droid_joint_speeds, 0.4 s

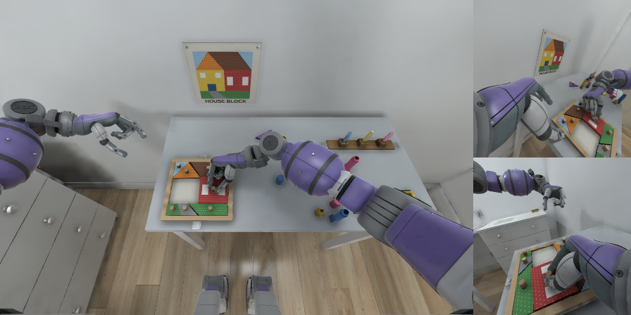R joints 44 22 -59 77 96 -54 -25, 335 71 36, -57 41 -71, 53 84 7, 3, tips 15 31 124, 16 55 126, 6 44 68, -10 42 61. L joints 37 49 -19 64 112 -81 -30, 424 297 136, -38 -66 -64, -87 50 0, 38, tips 15 -10 124, 15 -83 125, 6 -44 74, -10 -40 66. Torso joints 512. Base. Head 0 59. Camera 102 0 592, 52 0 -86, 0 -100 0

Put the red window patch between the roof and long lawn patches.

[0.04, -0.03, -0.04, -0.08, -0.03, -0.05, 0.11, 1.00, 0.000, 0.000, 0.000, 0.000, 0.000, 0.000, 0.000, 0.000, 0.000, 0.000, 0.000, 0.000, 0.00, 0.00, 0.00, 0.01, 0.00, 0.00, 0.00, 0.60, 0.000, 0.000, 0.000, 0.000, 0.000, 0.000, 0.000, 0.000, 0.000, 0.000, 0.000, 0.000, 0.000, 0.000, 0.000, 0.000, 0.00, 0.00]
